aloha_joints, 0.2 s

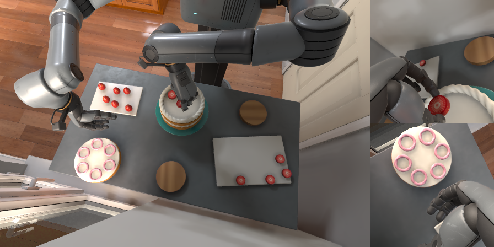R joints 52 65 -38 93 92 -101 101, 577 -260 1027, -32 67 -67, 28 -61 -74, 49, tips 17 14 124, 27 80 124, 6 80 124, -16 80 121. L joints 105 28 -90 99 -99 101 -44, 436 -40 1012, -1 1 -100, -68 -73 0, 15, tips 16 -24 123, 25 -66 124, 6 -45 65, -13 -42 58. Torso joints 673. Base. Camera 710 49 1614, -31 -9 -95, -27 96 0
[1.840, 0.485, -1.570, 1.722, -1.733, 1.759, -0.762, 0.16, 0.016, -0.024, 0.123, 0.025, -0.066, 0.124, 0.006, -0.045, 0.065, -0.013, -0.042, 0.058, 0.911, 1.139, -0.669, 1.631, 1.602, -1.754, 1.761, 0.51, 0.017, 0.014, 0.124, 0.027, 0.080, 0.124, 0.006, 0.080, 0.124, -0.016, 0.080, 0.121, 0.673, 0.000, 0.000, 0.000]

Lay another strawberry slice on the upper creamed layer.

[1.867, 0.349, -1.606, 1.592, -1.711, 1.712, -0.758, 0.00, 0.018, -0.029, 0.122, 0.025, -0.061, 0.123, 0.006, -0.044, 0.066, -0.013, -0.042, 0.058, 0.913, 1.136, -0.670, 1.628, 1.601, -1.755, 1.761, 0.51, 0.017, 0.014, 0.124, 0.027, 0.080, 0.124, 0.006, 0.079, 0.124, -0.016, 0.080, 0.121, 0.673, 0.000, 0.000, 0.000]
